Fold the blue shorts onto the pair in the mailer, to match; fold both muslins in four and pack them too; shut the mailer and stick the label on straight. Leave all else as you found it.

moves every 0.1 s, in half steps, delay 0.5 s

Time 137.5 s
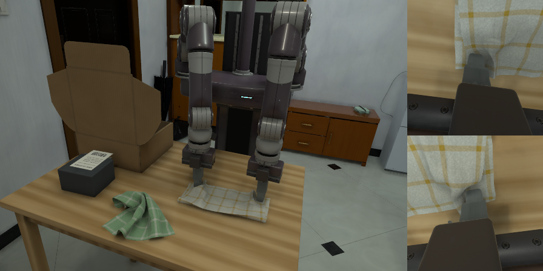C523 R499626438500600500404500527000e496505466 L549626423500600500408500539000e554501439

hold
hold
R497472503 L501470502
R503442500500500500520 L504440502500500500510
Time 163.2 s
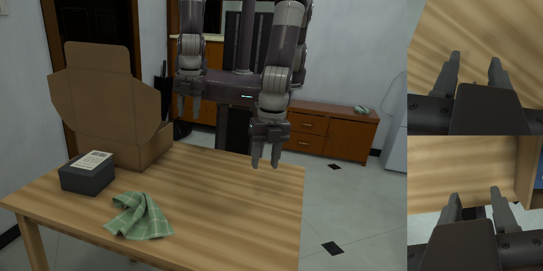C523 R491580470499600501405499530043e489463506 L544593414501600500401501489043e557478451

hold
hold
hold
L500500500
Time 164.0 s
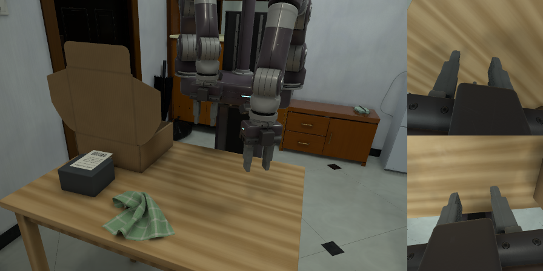C523 R504581460500600500404500527043e495466499 L539594413500600500402500478043e554480450

B516500500
B531500499
B543499499
B547499499
B545499499
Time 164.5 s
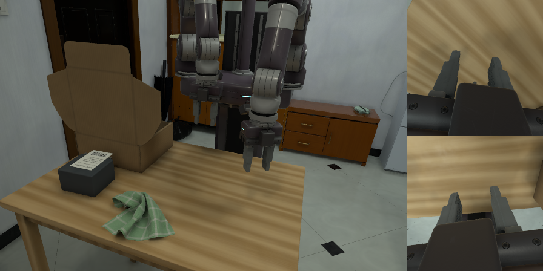C523 R504581460500600500404500527043e495466498 L539594413500600500402500478043e554480449

R500498506 L501496504 B535499499
B521500500
hold
hold
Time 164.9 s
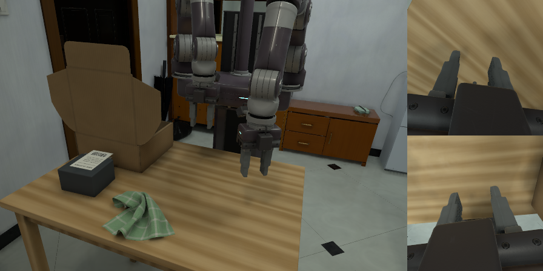C523 R499581447500600500404500527043e489467483 L534594400500600500402500479043e548480434

hold
hold
hold
hold
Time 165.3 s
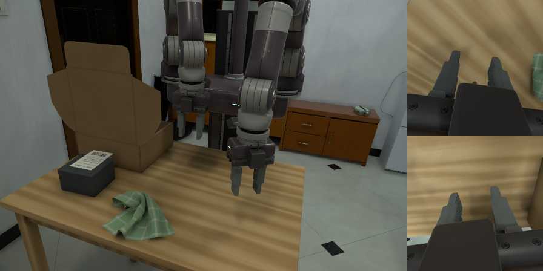C523 R493582435500600500404500527043e486466475 L528594387500600501402500479043e544480425

hold
hold
hold
hold
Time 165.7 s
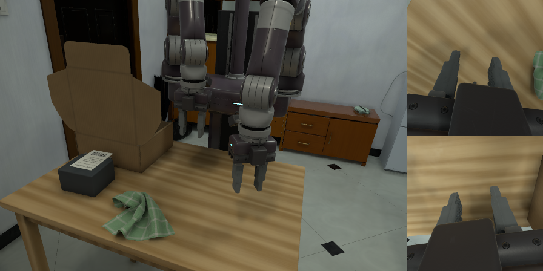C523 R494581436500600500404500527043e486467474 L529594388500600500402500479043e544480425

L466508497500494500500
L432518495500486500500
L415522494500484500500
L414522495498484501500
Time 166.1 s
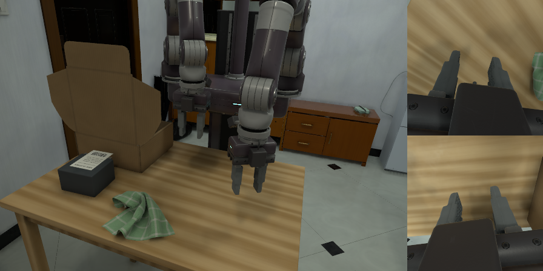C523 R494581436500600500404500527043e486466474 L529594388500600500402500479043e544480425

L415522494498484501500
L418520494498482501500
L418522494498482501500
L417524495498484501500
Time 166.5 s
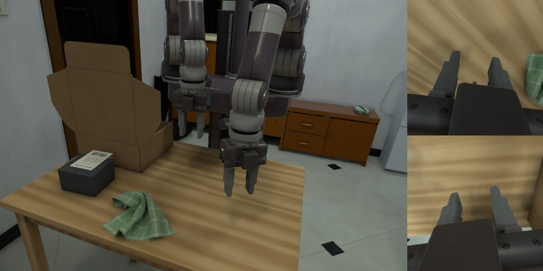C523 R494581436500600500404500527043e486467474 L520597387500600501404501473043e537485424

L422532498
L426540500
L428544502
L433542502
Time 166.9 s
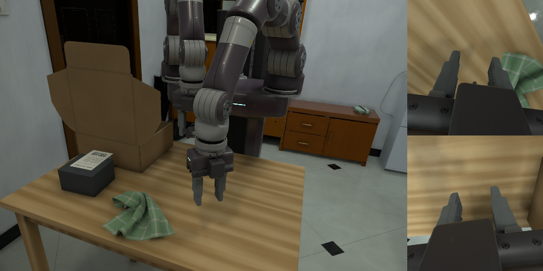C523 R494581436500600500404500527043e486466474 L502601385501600500408501460043e527494423

L459526501
L486508502
hold
hold
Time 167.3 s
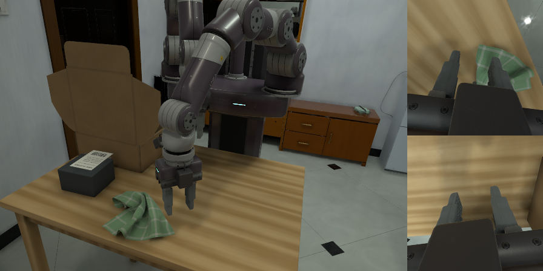C523 R494581436500600500404500527043e486466474 L488608384501600500410501456043e519503423

L506530500500500503494
L510556502
L507548502500500500500
L501522502
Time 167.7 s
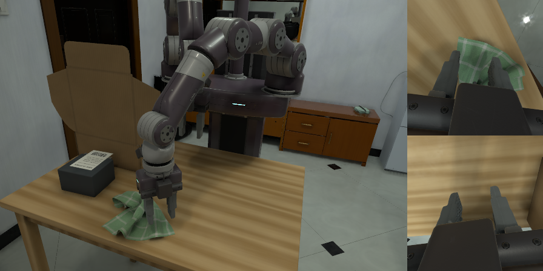C523 R493581436500600500404500527043e486466474 L478614384501600500410501456043e514512423

L500512503
L501510502
L501510502
L501510502
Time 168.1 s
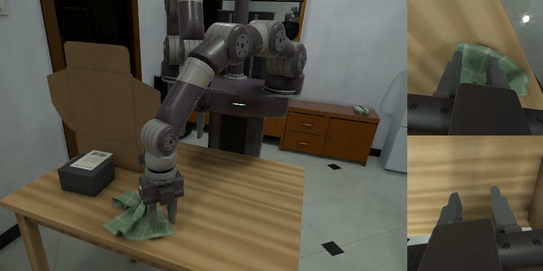C523 R494581436500600500404500527043e486466474 L480621384500600500410500456037e514518422

L501510502
L501510502
hold
hold
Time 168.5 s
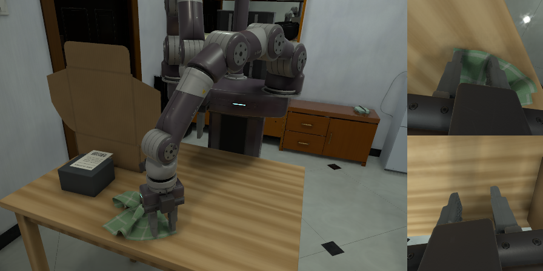C523 R494581436500600500404500527043e486466474 L480624384500600500410500456037e514519422

hold
L500504500500500500494
L497504500500500500490
hold
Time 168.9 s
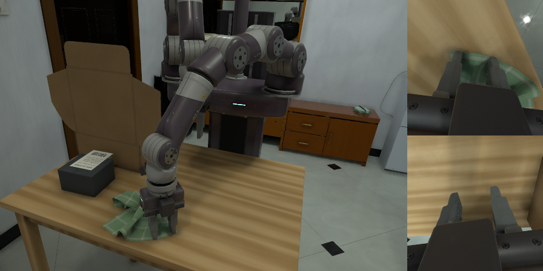C523 R494581436500600500404500527043e486466474 L480627384500600500410500456037e513521421

L498504501498500501497
L497504500
L496504501500500500495
L496504501
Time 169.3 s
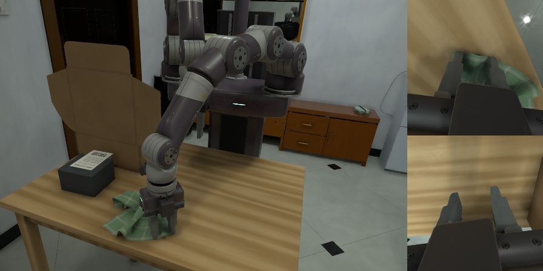C523 R494581436500600500404500527043e486467474 L479626384500600500410500456031e513522421

L497504500500500500496
L497504500
L497504500500500500495
L496504501
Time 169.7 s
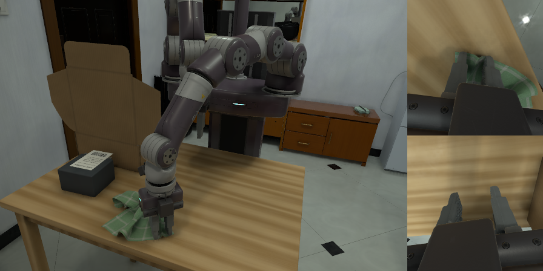C523 R494581436500600500404500527043e486467474 L479626384500600500410500456020e513523421

L496504501498500501497
L497504500
L497504500500500500497
L496504498
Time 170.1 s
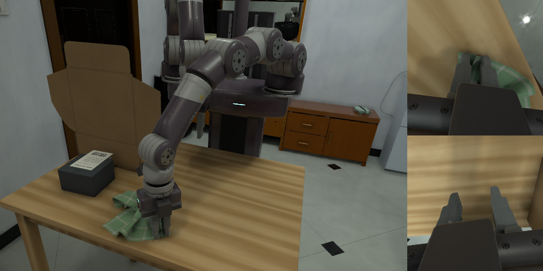C523 R494581436500600500404500527043e486467474 L478626383500600500410500456011e513524421

hold
L497504500
L496504501
hold
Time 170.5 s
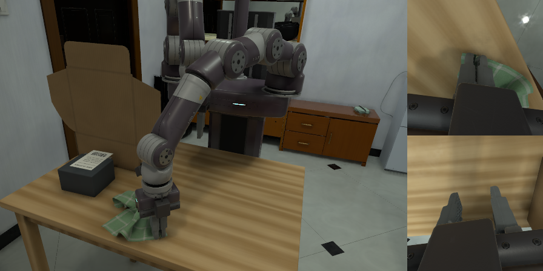C523 R494581436500600500404500527043e486467474 L477626383500600500410500456002e513524421

hold
hold
hold
hold
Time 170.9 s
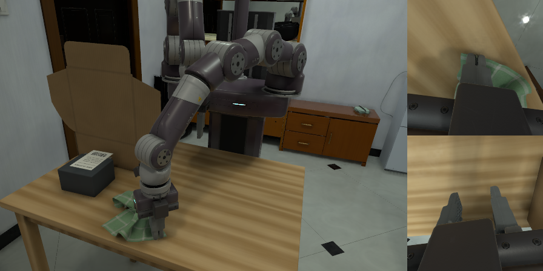C523 R494581436500600500404500527043e486467474 L476626382500600500410500456002e512525421

L503494500500504500500
L506486500500508500500
L507478499500508500500
L508478501500508500500
L521484500500512500500
L536490498500516500500
L544494499500518500500
